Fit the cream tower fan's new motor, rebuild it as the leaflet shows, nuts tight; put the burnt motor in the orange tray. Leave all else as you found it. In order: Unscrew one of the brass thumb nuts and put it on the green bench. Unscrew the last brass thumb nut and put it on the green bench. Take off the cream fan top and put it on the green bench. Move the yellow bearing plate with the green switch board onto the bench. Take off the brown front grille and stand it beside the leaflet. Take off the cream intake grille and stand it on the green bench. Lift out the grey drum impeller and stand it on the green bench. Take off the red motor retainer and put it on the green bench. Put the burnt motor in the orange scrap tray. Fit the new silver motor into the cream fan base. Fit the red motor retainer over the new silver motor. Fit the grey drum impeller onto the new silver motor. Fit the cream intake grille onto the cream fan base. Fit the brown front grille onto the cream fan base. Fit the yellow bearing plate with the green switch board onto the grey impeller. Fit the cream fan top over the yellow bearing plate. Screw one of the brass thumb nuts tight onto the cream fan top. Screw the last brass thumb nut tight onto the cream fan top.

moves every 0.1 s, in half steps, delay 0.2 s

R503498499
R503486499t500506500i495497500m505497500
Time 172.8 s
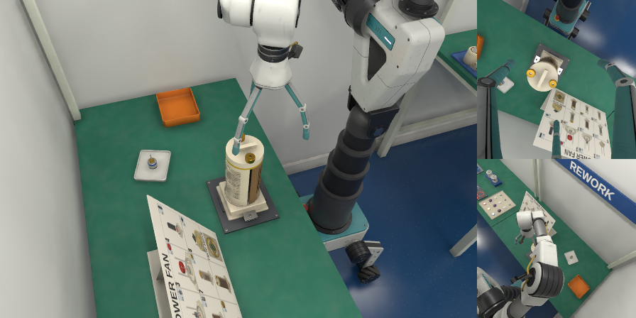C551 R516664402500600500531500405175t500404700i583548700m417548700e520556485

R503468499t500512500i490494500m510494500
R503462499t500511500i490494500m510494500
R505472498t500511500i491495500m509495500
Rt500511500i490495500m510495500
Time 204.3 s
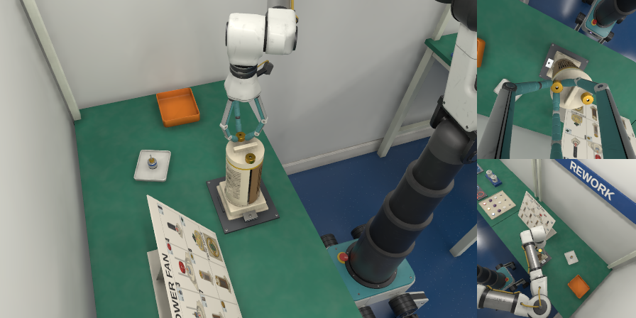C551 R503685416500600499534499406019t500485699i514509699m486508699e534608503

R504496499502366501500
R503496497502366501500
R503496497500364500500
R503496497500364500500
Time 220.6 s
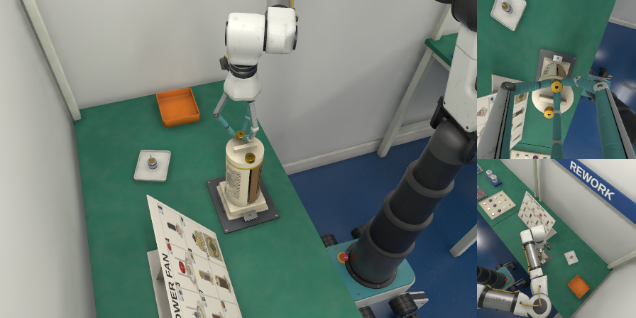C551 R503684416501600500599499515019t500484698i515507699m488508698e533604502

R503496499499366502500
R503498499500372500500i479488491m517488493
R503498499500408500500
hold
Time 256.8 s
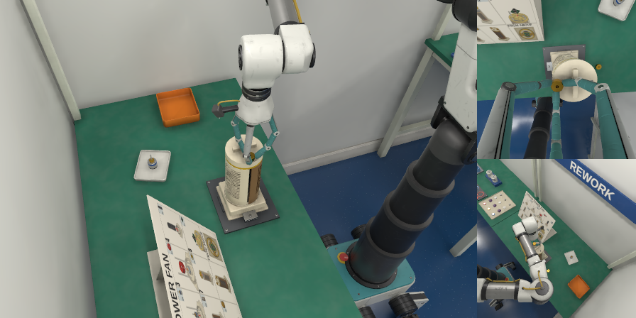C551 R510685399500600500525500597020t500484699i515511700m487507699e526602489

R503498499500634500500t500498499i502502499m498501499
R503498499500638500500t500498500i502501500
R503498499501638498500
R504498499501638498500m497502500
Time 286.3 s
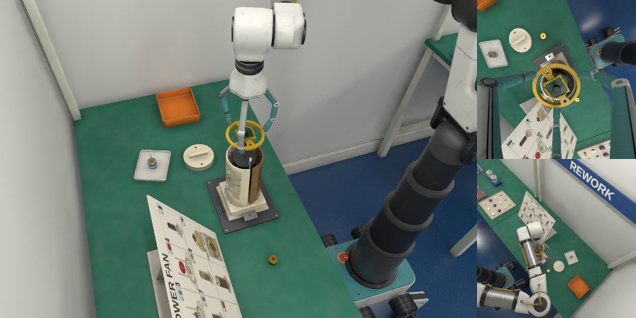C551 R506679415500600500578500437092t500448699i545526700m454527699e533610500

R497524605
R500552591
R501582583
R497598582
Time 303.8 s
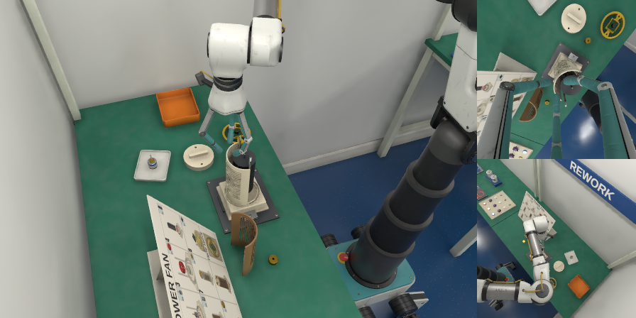C551 R495683403501600500594499535030t500481699i519512699m481511699e526604490

R508538501501498503500t500503499i497498499m504498499e503512503
R509558503t500513496i484491495m516490495
R508562501t500500501i498498500m502499500
R502552501t500505499i493496498m507496498
R497536497t500493502i506504503m493504503
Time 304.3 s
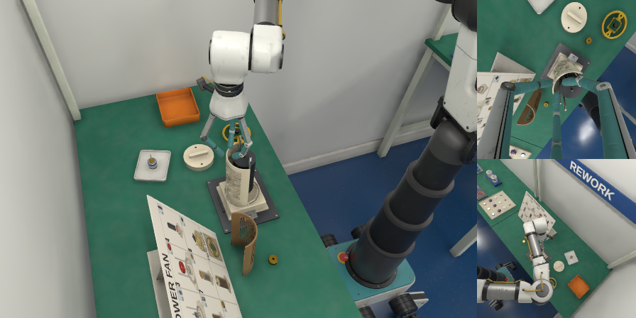C551 R496688404500600500594500535017t500486698i513508697m487508698e527606490

hold
hold
hold
R503498499i501500500
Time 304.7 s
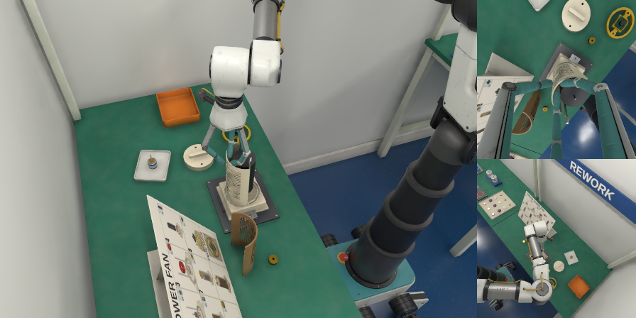C551 R495695404500600500594500535022t500482699i515509699m485509699e527610489

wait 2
Rt500513499
hold
Rt500511499
Rt500506499
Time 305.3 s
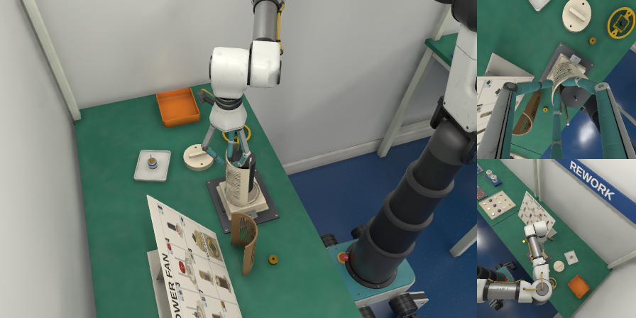C551 R495696404500600500594500535017t500492699i516510699m484509700e527610489

Rt500508499
Rt500509498
Rt500510498i500498500
Rt500509497m501497500
Rt500508496i499496500m501496499
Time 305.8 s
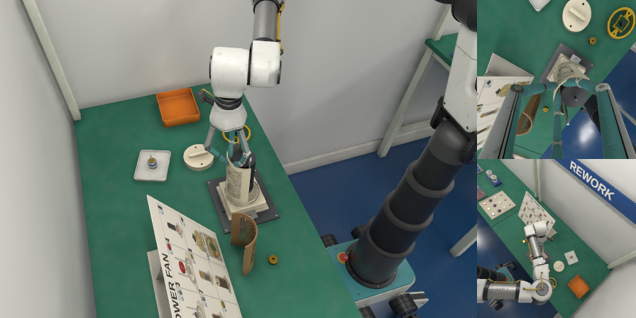C551 R495695404500600500594500535016t500496699i515512699m484511700e527610489

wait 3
R503488499
R501476498
R490472492
R477476488
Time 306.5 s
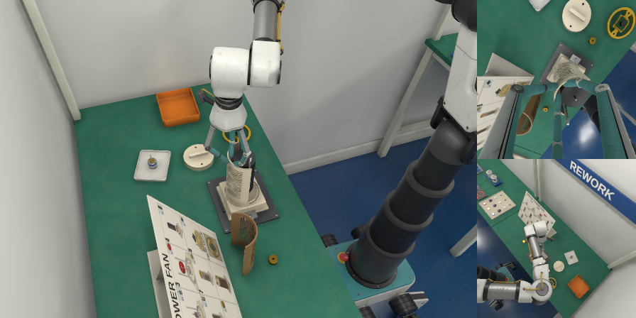C551 R495695404500600500594500535015t500497698i515513700m485512700e527609489

R462484482
R450488479
R450490479
R458490481
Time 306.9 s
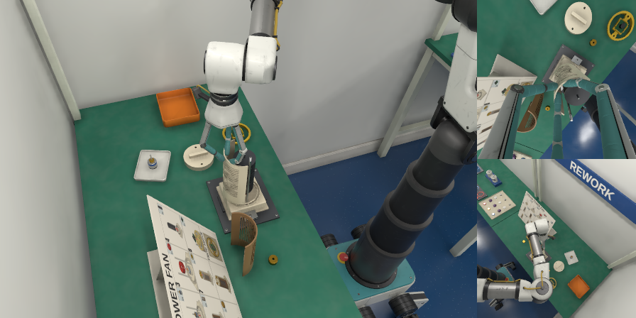C551 R491692402500600500593500535015t500497698i515512700m485512700e525608485

R475492487
hold
hold
hold
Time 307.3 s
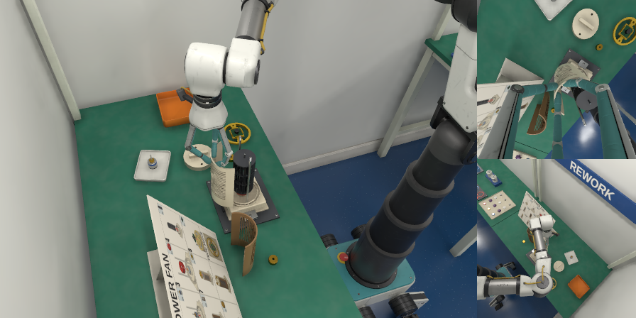C551 R484691399500600500594500535015t500497698i515512700m485512700e524608482

hold
R486502497
R465510492
R432520487500502500500
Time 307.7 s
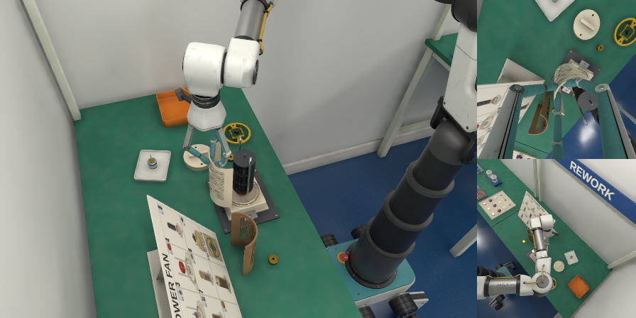C551 R484690399500600500593500535015t500497698i515512700m485512700e524608481

R408528483e481504434
R401532480502504501500e482508424
R407536482
R437544487
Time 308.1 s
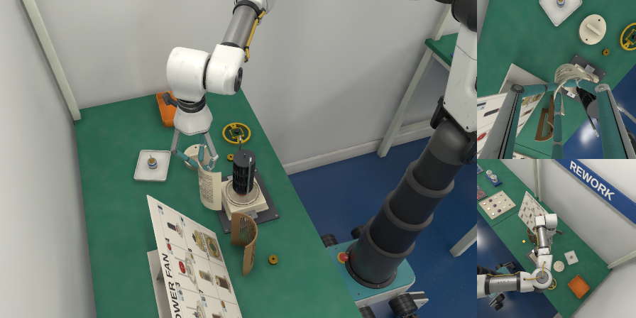C551 R474694398501600500594499535015t500497698i515512700m485512700e522609475

R464550494
R488546498499500502500
R498536499
R502520501
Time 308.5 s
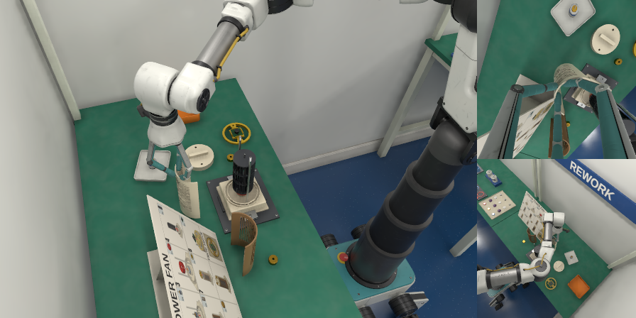C551 R461702395501600501594499534015t500497698i515512700m485512700e520613463

hold
hold
hold
hold
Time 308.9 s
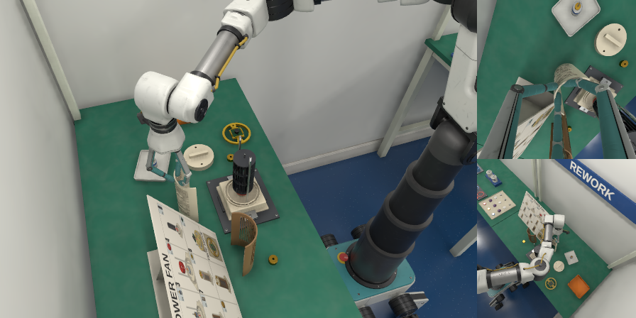C551 R461706395500600501594499534015t500497698i515512700m485512700e520614463

hold
Rt500489500i504502500m496502500
Rt500491499i505503500m495503500
Rt500491498i507504500m493504500
Rt500488501i502500500m499500500
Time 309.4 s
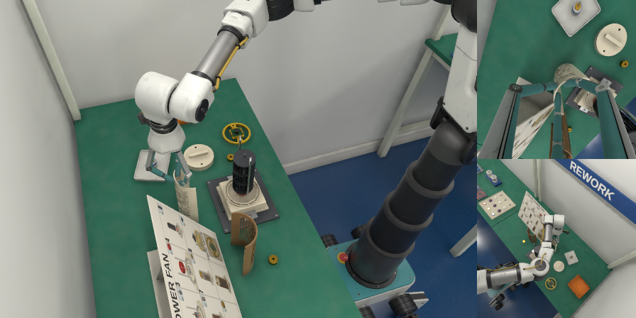C551 R461706395500600501594500534024t500489698i518514700m482514700e520614463

Rt500492502i498498500m502498500
Rt500497502
hold
Ri500499500
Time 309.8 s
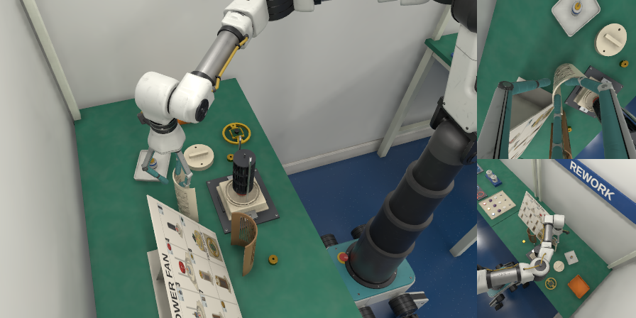C551 R461706396500600501594500534032t500480699i519514700m481514699e520614463

Ri501499500m500499500
Rt500499500i501498500
Rm500499500
hold
hold
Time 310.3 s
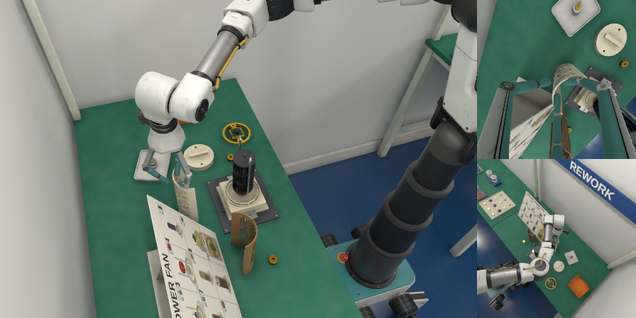C551 R461706396500600501594500534030t500480699i519512700m481512699e520614463

R506496500
R510490501
R512476502
R508460501
R509446499500506500500
R513438500500514500500m499499500
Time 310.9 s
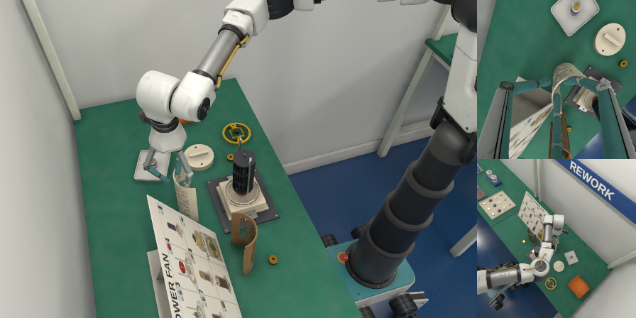C551 R462705396500600501594500534030t500480699i519511700m482512699e520614464

R528440505500536500500e499472527
R545446511500560500500
R562450517500586500500
R574450519500602500500
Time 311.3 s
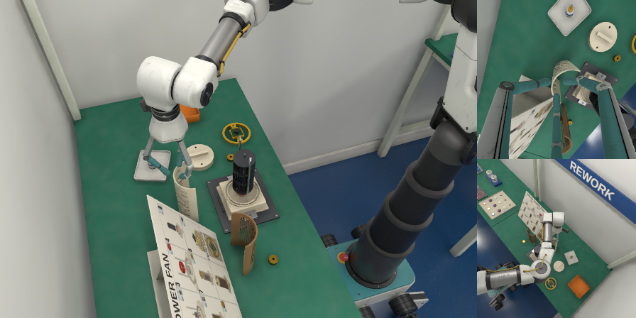C551 R463696396500600500597500526030t500480699i519511700m481511699e520610468

R582454520501612498500
R589458518501616498500e516492556
R592464517501616498500e517490555
R594468516500616500500
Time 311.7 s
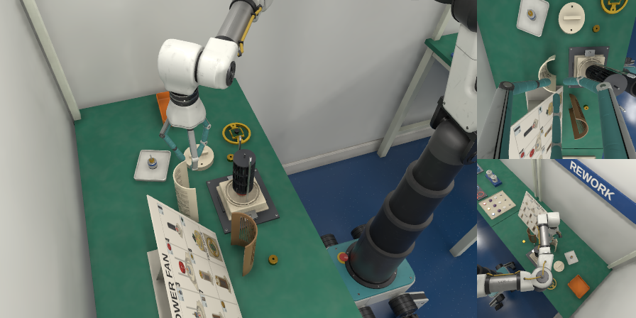C551 R476688400500600500594500465030t500480699i519511700m481511699e523607480

R595474518501616498500
R595478520501616498500
R590486523501614498500
R583492523501606498500
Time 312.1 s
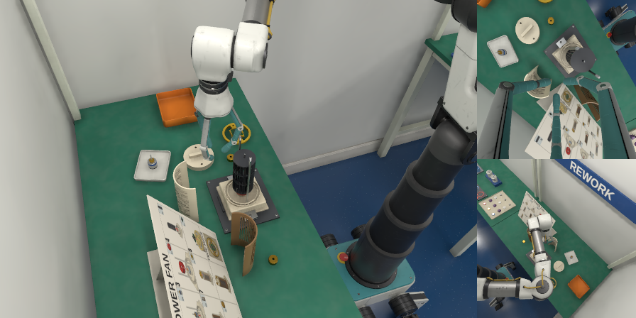C551 R489683402499600500558501419030t500480699i519511700m481511699e525607487

R569500522501586498500
R548502519501564498500
R528504510500538500500
R513502505
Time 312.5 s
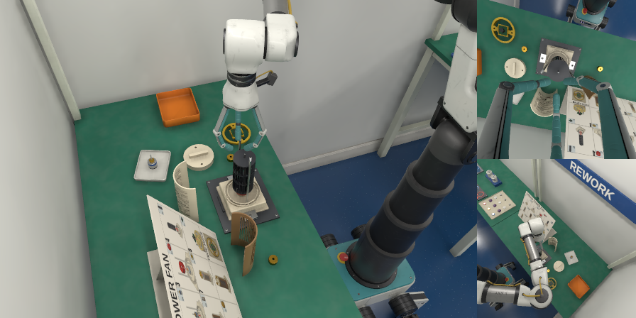C551 R503682407500600500500500400030t500480699i519511700m481511699e529608494

hold
hold
hold
R503504497t500493500i504502500m496502500
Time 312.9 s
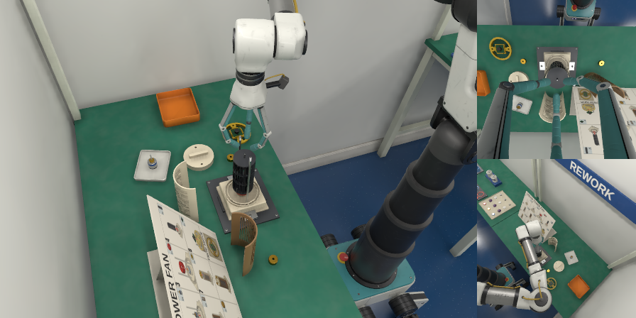C551 R506682408500600500484500401030t500480699i519511700m481511699e530609496

R503512497t500488500i509505500m491505500
R504526495t500484500i513507500m487508500
R504536495500502500500t500485500i514508500m487508500e504512501
R504546495e505514504
R503548497
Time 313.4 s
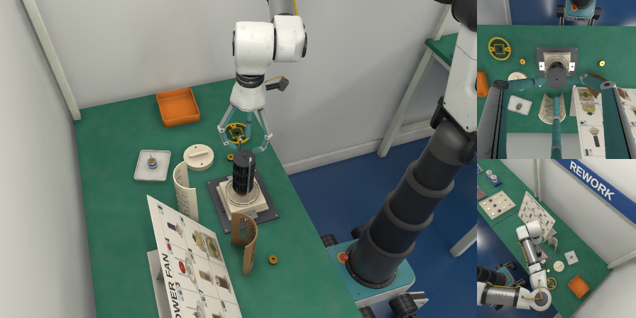C551 R506684408500600500484500401052t500467699i528516700m472516700e531610496

R503544499
R503538499
R504530499
R503522499
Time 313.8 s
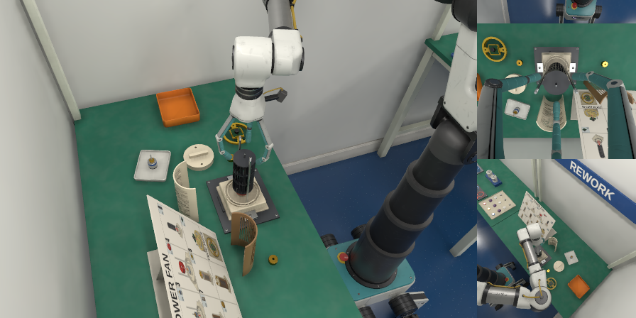C551 R507692408500600500483500401071t500458699i537521700m464521699e531613495

hold
R503504499
hold
hold
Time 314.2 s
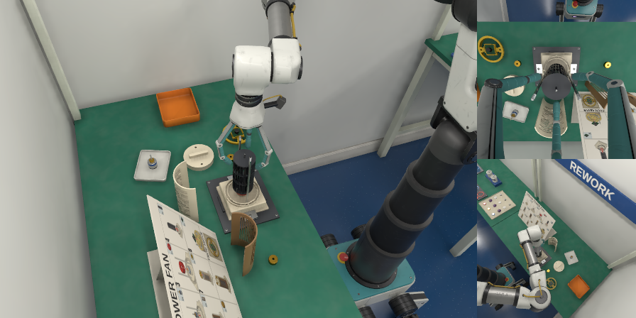C551 R506697408500600500483500401072t500458699i537521700m464521699e531615495

hold
Rt500503500i497498500m502499500
Rt500505500i495497500m504497500
Rt500505500
Rt500505500i495497500m504498500
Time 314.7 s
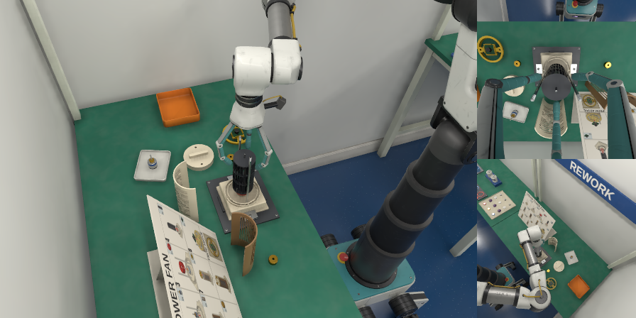C551 R507697408500600500483500401066t500461699i534520700m465520700e531615495

Rt500505500i495497500m505498500
Rt500505500i495497500m505498500
Rt500502500i496498499
Rt500508498i488493497m511493497
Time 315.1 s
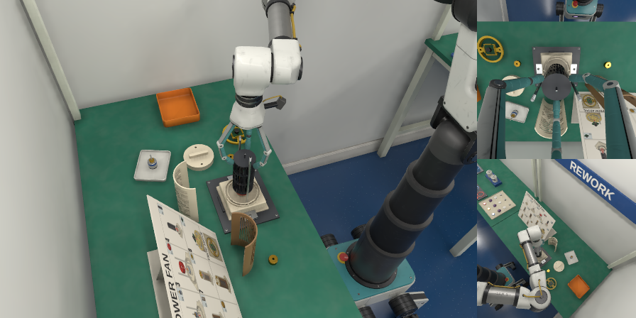C551 R507697408500600500483500401057t500465700i530517700m469518700e531615495

Rt500515496i480488494m519488494
Rt500517495i478487493m522487493
R503494499t500516496
R503482499t500515497i478488494
R503466499i478489494
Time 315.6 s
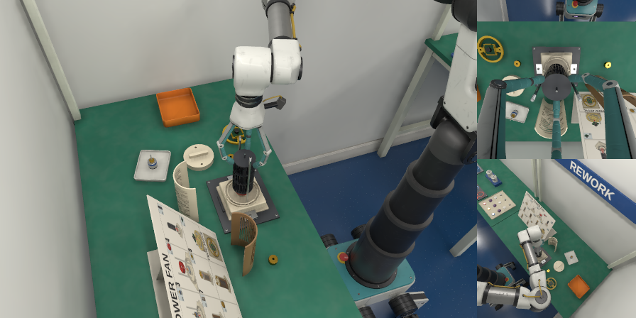C551 R507697408500600500483500401054t500468698i529516699m470517699e531615495

R505454498
R509452499
R529464508
R550480515
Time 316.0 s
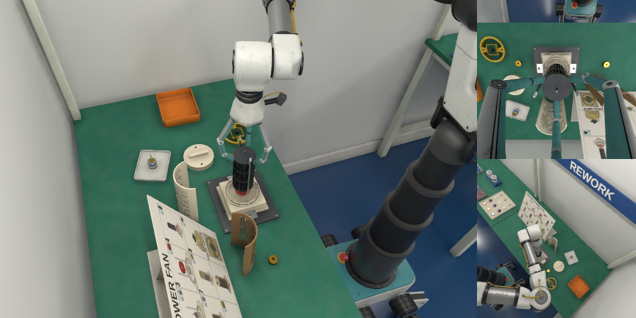C551 R507692408500600500483500401054t500468699i529516699m470517699e531613496

R569490522
R578496525
R574496524
R562498522501500498500
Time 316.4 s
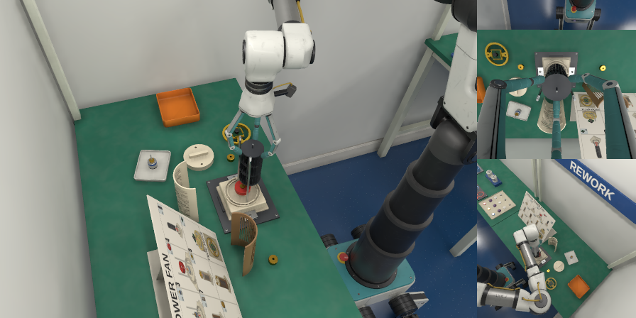C551 R513689410500600500483500401054t500468699i529516699m470517699e533612499

R542498513i477490494m522488494
hold
hold
hold
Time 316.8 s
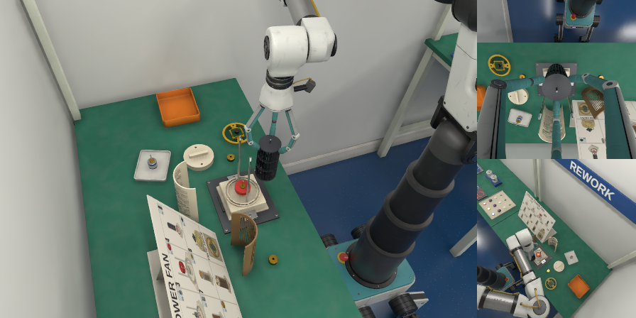C551 R523689414500600500483500401054t500468699i529517699m470517699e536612504

hold
R512498485
R524498468e487500483
R539502442
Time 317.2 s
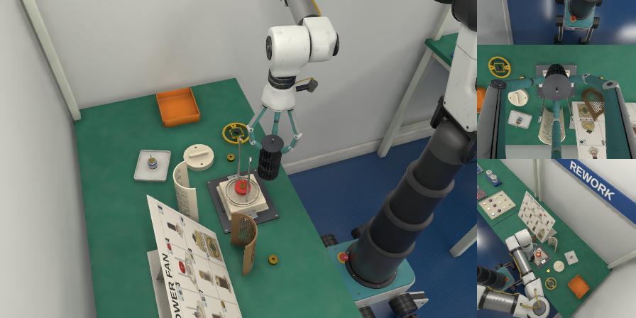C551 R524689414501600500483500401054t500468699i528517699m470517699e536612504

R547506419
R546520404498502499500
R538536397
R529556398
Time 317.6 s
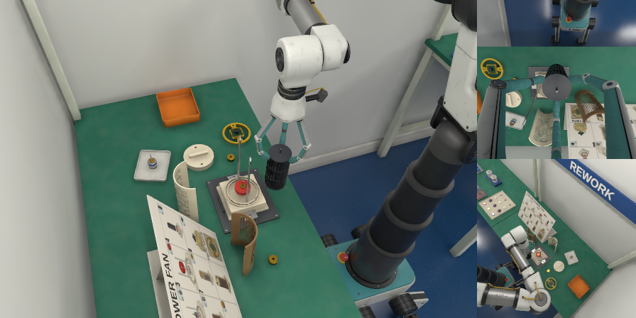C551 R531690402501600500483500402054t500468699i528517699m470517699e530616493

R520568399497500501500
R516576406
R512578417
R510576442e503540448
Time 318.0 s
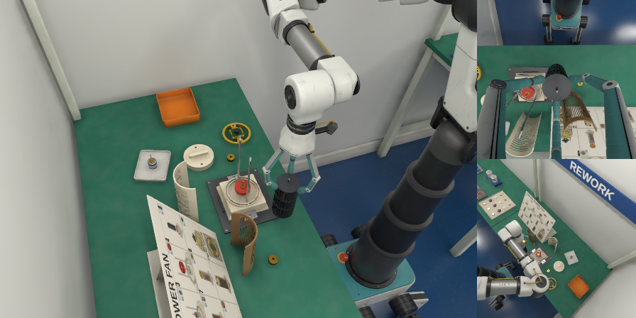C551 R534699387501600500482500402054t500468699i528517699m470517699e527623480

R505568466t500514497m523489494
R503554486
R503536497
R503520499
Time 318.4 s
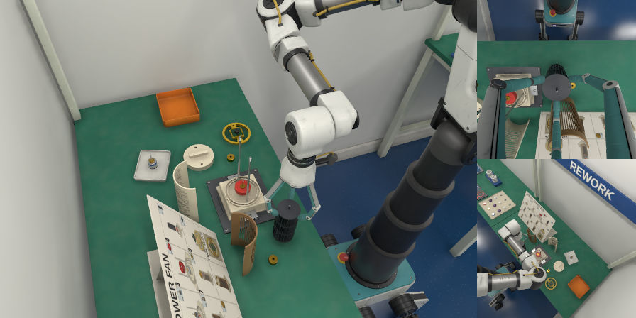C551 R535712378501600499482500402054t500468698i529517699m470518699e527630469

hold
hold
hold
Rt500511498i483492496m517492496
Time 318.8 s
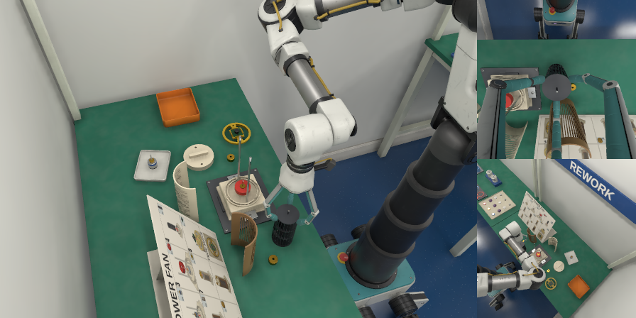C551 R535716377501600499482499402055t500468698i529517700m469518699e528633469

Rt500504499i494497499m506497499
Rt500499500i501500500m499500500
Rt500499500i501501500m499500500
Rt500498500i501501500m499501500
Rt500498500i501501500m498501500
Rt500494500i505503500m495503500
Rt500493501i506503500
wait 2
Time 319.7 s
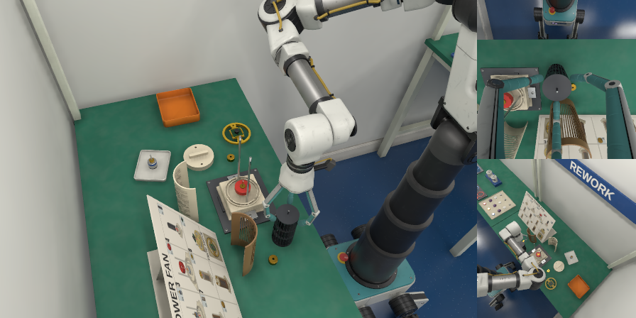C551 R535716377500600499482499402066t500462699i534520700m465521699e528633469

R503494499t500499500
R503480499
R504464501
R506450508499500502500
R509446522501500504500
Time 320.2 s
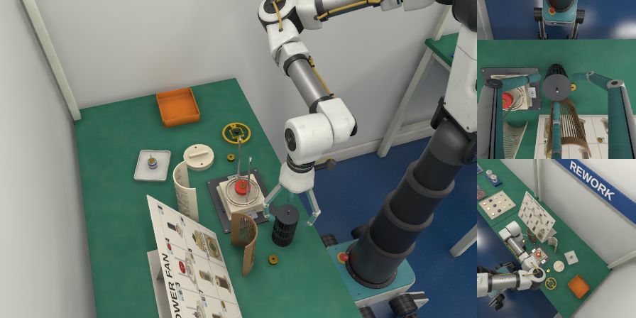C551 R535715377501600499482499402072t500458699i537522700m463522699e528632469

R515456550500500506500
R517472578499500510500
R514494600496500511500
R506510610495500513500
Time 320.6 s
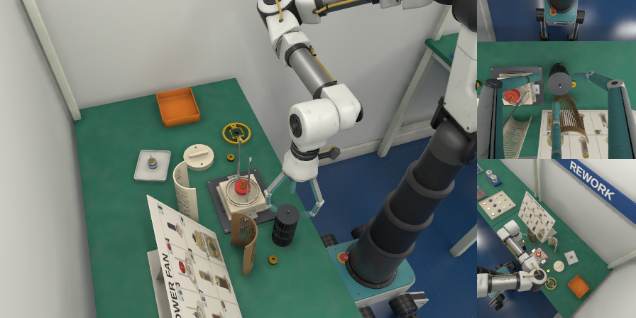C551 R536707381498600498482498402072t500458699i537522700m463522699e527629473

R485528609495500513500
R463540601497500514500e554482612
R440546587497500514500e548480593
R427546570497500514500e539480571
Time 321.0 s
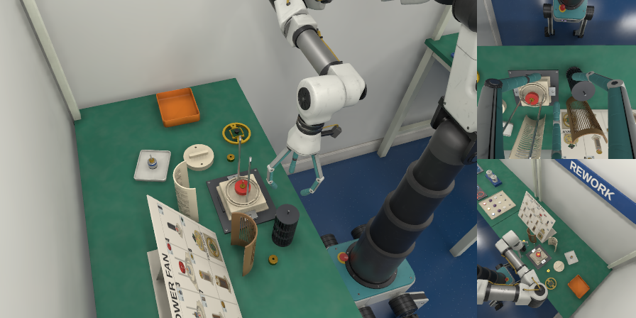C551 R536708398491600496482494402072t500458699i537521700m463522699e534627492

R420534540
R419522514498500506500
R419510491499500504500
R422502479
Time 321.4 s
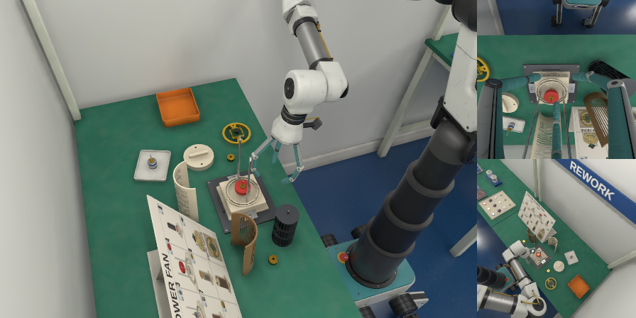C551 R524716411484599494483491402072t500458699i537521700m463522699e540625504

R435498475
R450496479
R471498486
hold
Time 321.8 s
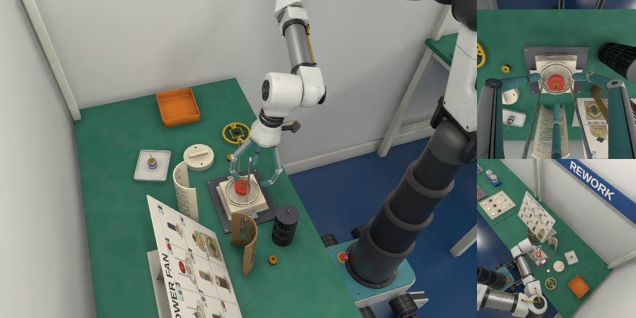C551 R511717409483598493483491402072t500458699i537521700m463522699e538624501

hold
hold
hold
R503512499t500504500i496497500m504497500
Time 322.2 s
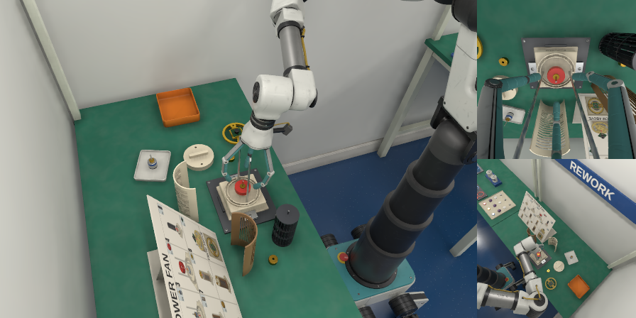C551 R507717407483598493483491402072t500458699i537521700m463522699e537624499

R502530501t500511499i487492498m513492498
R502552501t500501500i499499500m501499500
R502562501502498501500t500499500i502501500m499501500
R503560499m496502501
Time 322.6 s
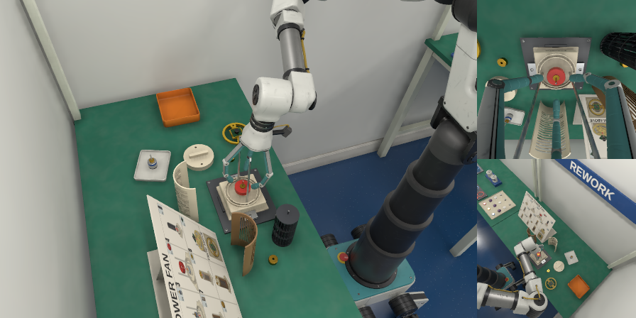C551 R507720408483598493483490402054t500465699i529516699m471516698e537625499

R503546497e503516492
R503528499e501506496
hold
hold
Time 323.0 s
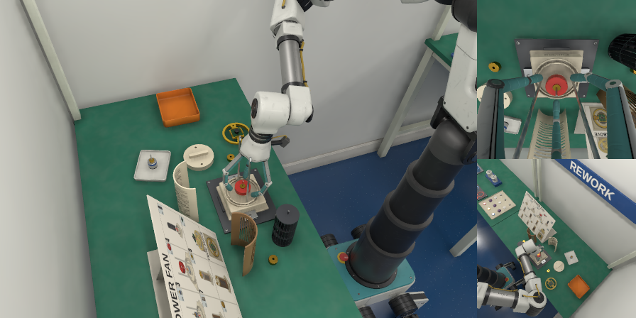C551 R507730408483598494484491402063t500462699i533519699m467519699e538629497

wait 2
Rt500505500i496498500m504498500
hold
Rt500504500i496498500m504498500
Rt500504500i496498500m504498500
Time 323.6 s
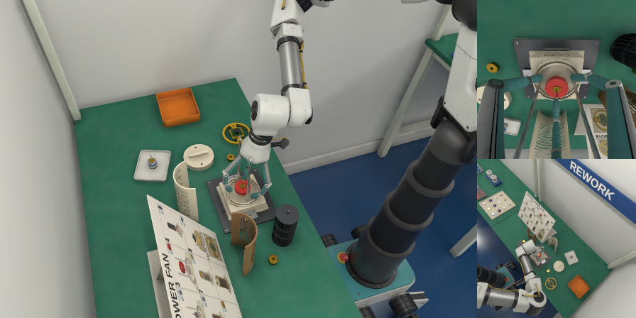C551 R506731408483598494484491402061t500463699i532519699m468518699e538630496

Rt500504500i496498500m504498500
Rt500504500i496498500m504498500
Rt500504500i496498500m504498500
Rt500504500i496498500m504498500
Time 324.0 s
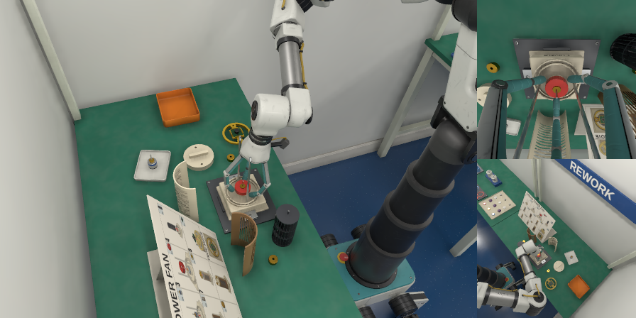C551 R506731408483598494484491402047t500470699i526515699m474515699e538630496

Rt500504500i501500500m500500499
Rt500514496i481489494m519489494
Rt500530489i462478483m539477483
Rt500542482i448470471m553469471
R503494497m553470471
R501488496t500539483i449470472
R501484496t500538484
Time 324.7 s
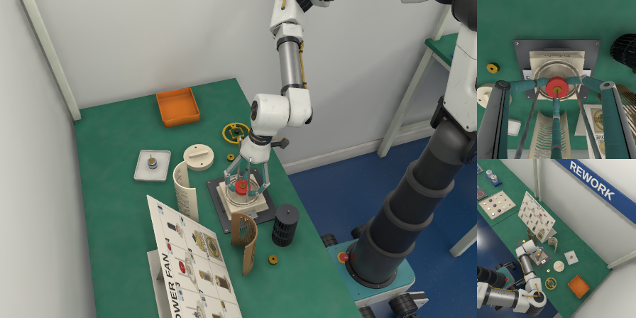C551 R507731408483598494484491402038t500476698i523514698m476513699e538630496

R501480496499500502500m553471471
R503480497
R503478499
R502470501
